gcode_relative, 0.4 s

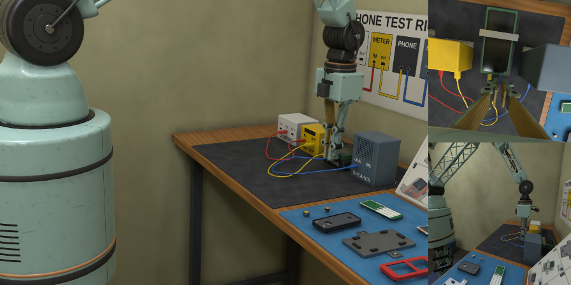R 656 -525 58, 0 0 -100, -74 -67 0, 7. Base. Camera -825 -620 523, 91 28 -30, 30 -95 3

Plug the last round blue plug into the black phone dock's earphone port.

G91 G1 X-2.5 Y1.9 Z0.0 A0.2 B0.0 C0.0 S0.0
